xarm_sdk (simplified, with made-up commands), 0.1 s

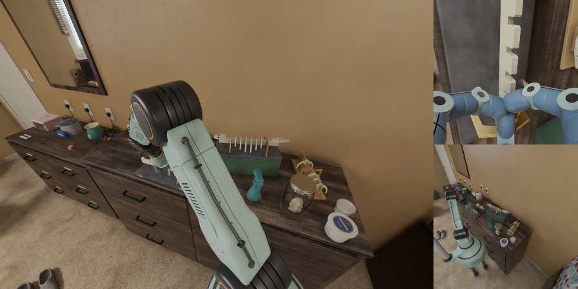R 474 -291 1019, 0 -40 -92, -38 -85 37, 1, tips 0 -7 130, 10 1 131, -8 5 132. Base. Head -64 36. Camera 7 133 1580, 36 -73 -59, -90 -44 0
arm.set_servo_cartesian([473.6, -290.9, 1019.1, 158.1, -8.8, -20.7])
arm.set_gripper_position(9)
arm.move_thumb(0.0, -6.6, 129.6)
arm.move_index(9.9, 0.8, 131.4)
arm.move_middle(-8.3, 4.9, 131.8)
base.move(0.0, 0.0, 0.0)
head.move(-63.9, 36.0)

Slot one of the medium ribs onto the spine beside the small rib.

arm.set_servo_cartesian([474.2, -292.5, 1014.8, 158.1, -8.7, -20.7])
arm.set_gripper_position(0)
arm.move_thumb(0.0, -2.8, 127.2)
arm.move_index(-2.1, -1.8, 123.9)
arm.move_middle(1.4, -0.5, 124.5)
base.move(-0.2, 0.0, 0.0)
